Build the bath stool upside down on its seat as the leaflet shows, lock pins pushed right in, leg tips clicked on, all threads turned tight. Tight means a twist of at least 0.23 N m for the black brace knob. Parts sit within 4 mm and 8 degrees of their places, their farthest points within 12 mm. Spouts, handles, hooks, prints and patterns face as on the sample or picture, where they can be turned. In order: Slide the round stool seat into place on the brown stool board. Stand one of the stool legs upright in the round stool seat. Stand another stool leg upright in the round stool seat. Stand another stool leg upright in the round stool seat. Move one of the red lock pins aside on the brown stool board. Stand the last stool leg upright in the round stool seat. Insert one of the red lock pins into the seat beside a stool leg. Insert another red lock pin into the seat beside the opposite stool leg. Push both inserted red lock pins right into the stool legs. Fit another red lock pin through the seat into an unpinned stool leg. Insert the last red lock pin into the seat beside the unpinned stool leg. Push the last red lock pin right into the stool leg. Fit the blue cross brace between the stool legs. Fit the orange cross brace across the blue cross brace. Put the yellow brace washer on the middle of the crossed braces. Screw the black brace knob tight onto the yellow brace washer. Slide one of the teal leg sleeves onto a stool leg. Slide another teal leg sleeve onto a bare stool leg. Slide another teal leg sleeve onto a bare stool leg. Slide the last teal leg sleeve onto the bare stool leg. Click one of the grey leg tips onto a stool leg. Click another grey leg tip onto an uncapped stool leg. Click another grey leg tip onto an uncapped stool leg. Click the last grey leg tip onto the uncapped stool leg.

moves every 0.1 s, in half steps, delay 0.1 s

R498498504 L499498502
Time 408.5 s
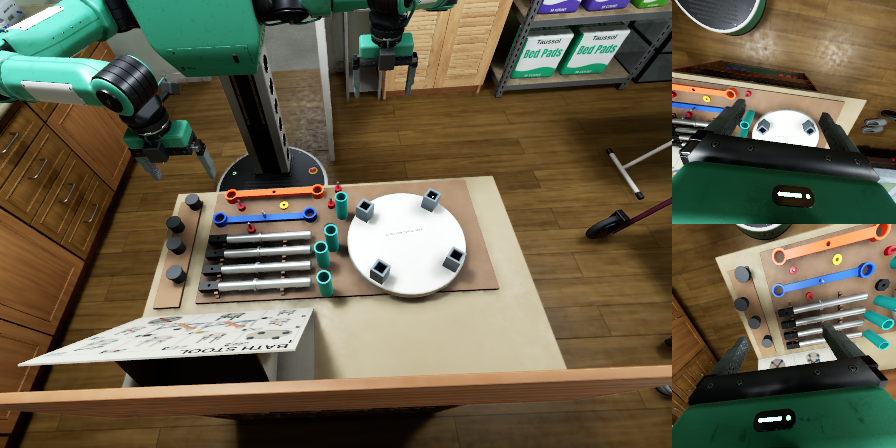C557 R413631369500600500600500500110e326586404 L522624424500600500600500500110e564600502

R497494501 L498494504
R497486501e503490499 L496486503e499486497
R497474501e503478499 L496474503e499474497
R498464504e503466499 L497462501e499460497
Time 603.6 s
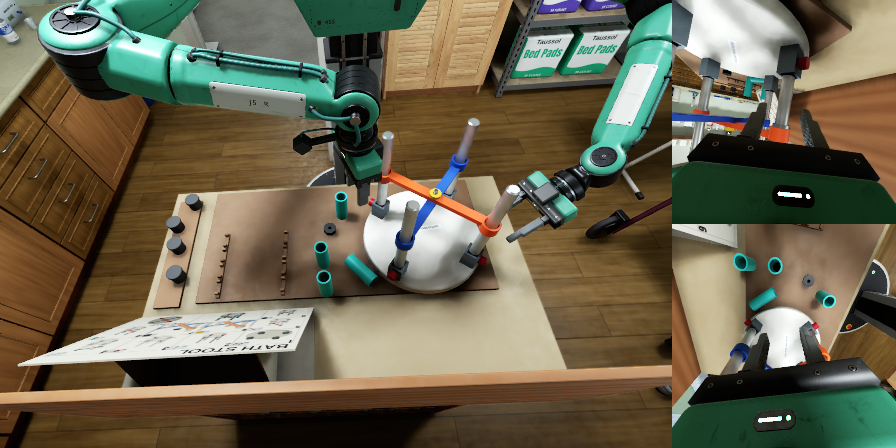C557 R503632354500600499457501590045e411559366 L580654344421551467538500408050e661584437

R457592533500436500500
R464598538498434500500 L499498502
R466602539500436498500
R466604537500436498500
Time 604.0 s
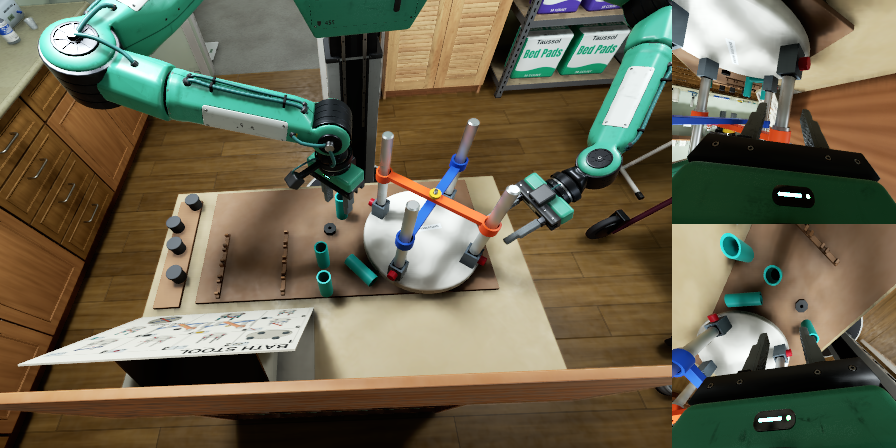C557 R493651360500600499421501561045e405567370 L580654344421551467538500408050e661584436

R469602532500442500500e498536509
R474596529498450500500
R484574518498470500500
R492548508500488500500
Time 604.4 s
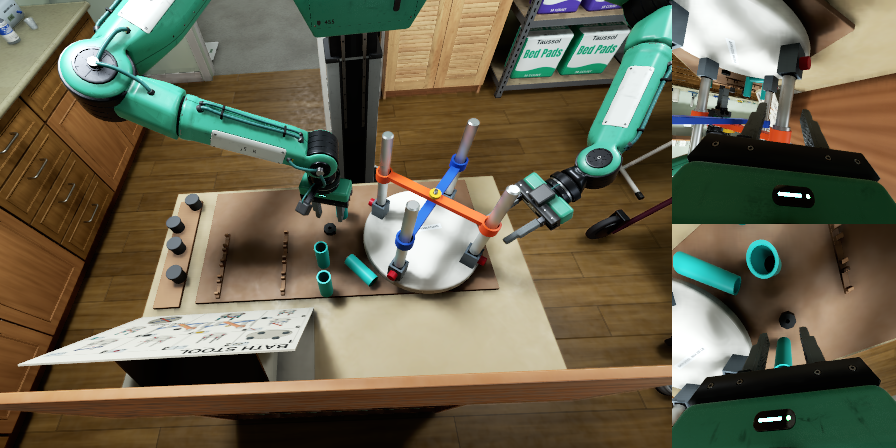C557 R487673367501600500402501522045e404575372 L580654344421551467538500408050e661584436

R499522502
R499508502
hold
R499498502
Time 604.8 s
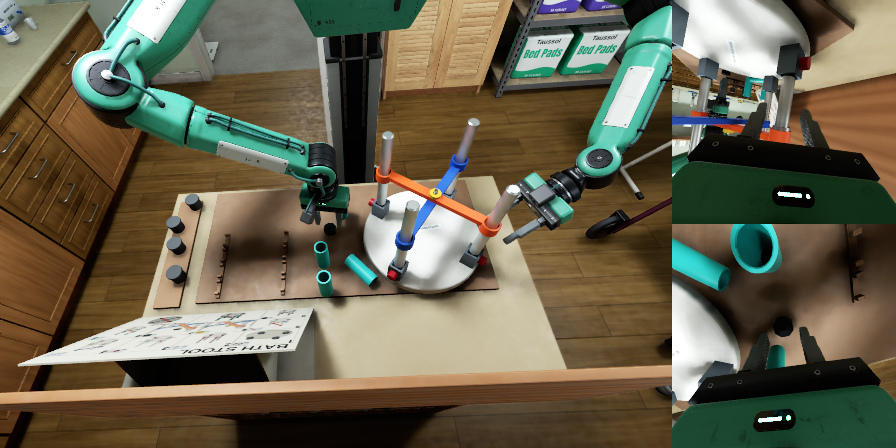C557 R486680368501600500401501517045e405579373 L580654344421551467538500408050e661584436

hold
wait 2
R500506500498494500500 L489506497500500502500
R500514498498490500500 L477512491
R500526498500492502500 L466518486e480518470
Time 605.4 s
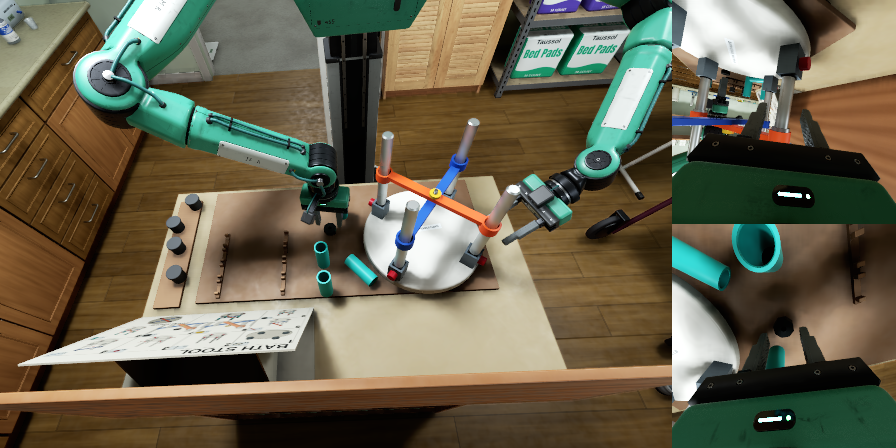C557 R486681368500600499401500514045e405579372 L578655343420551467538500408050e660585436

R498534499500494502500 L461520483e477518466
R498532500 L461520485498500500500e478520470
R498524500 L472516488
L484506496
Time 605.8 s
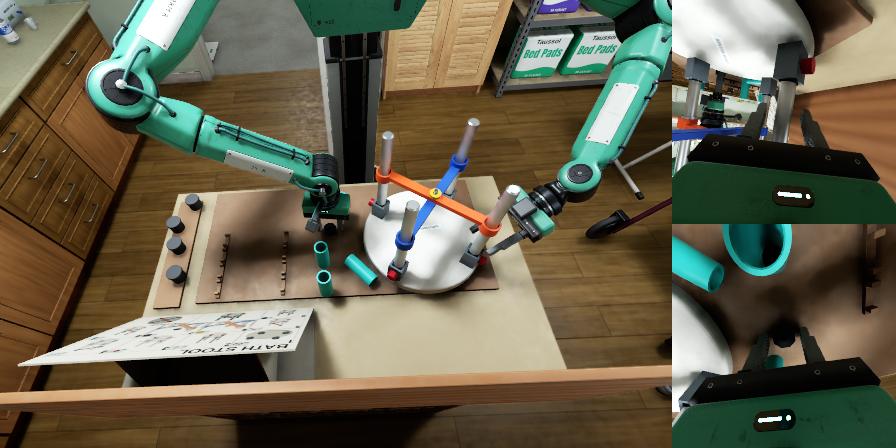C557 R486688367499600500401499511045e407582372 L571660339420550467538500408050e656589430

R499502502
hold
hold
R498498500500500500481 L499498502500500500470
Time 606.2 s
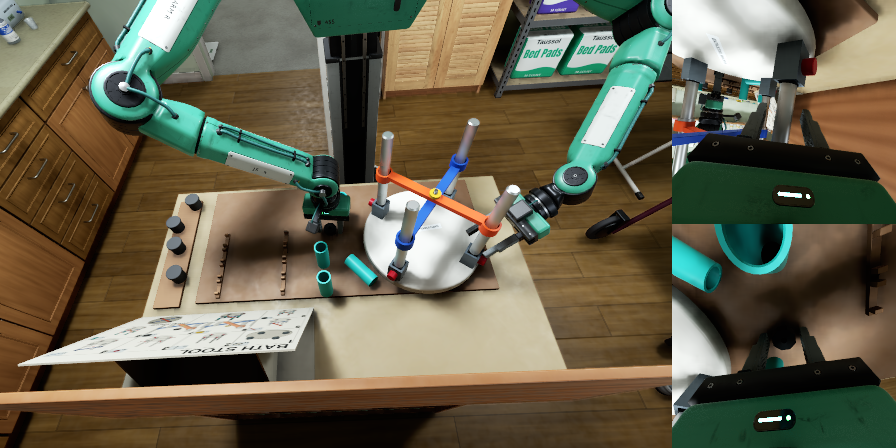C557 R486689368499600499401499511045e408583372 L570660339420550467538500408050e655590429

hold
hold
hold
hold
hold
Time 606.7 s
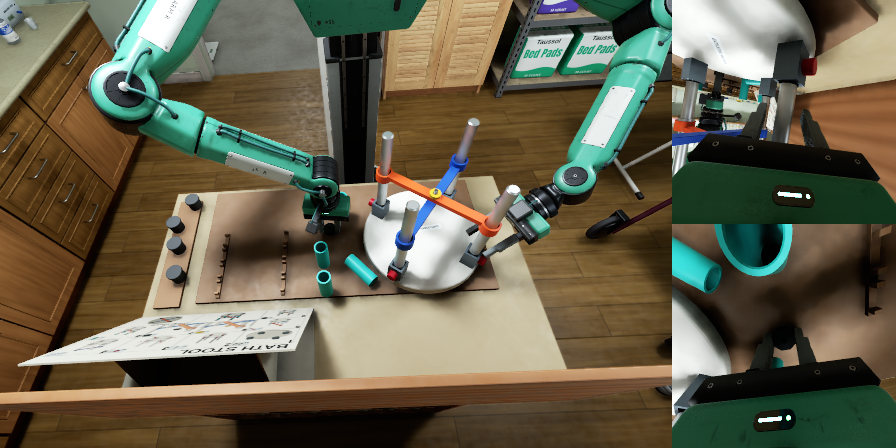C557 R486689367499600500401499511031e408583372 L570660339420550467538500408050e655590429

hold
hold
R499496502
R500482502
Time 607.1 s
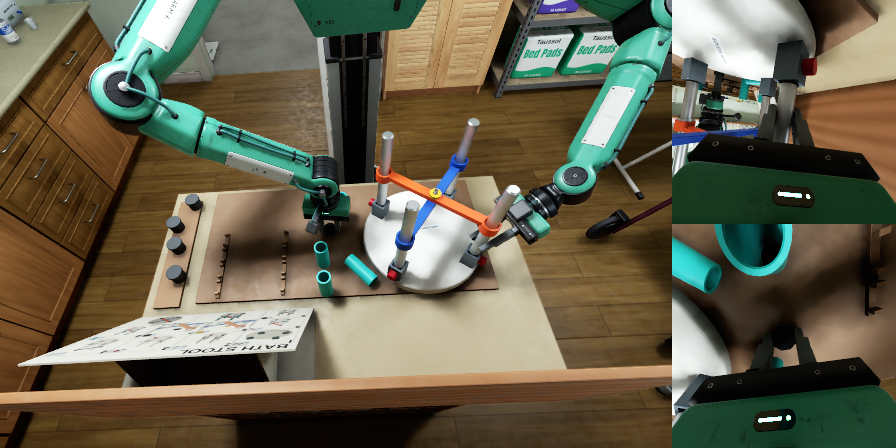C557 R486688367499600500401499511031e408583372 L570660339420550467538500408023e655590429

R502460500500496500500
R514428490500486500500
R529400483500476500500
R545384473500464500500e528426471
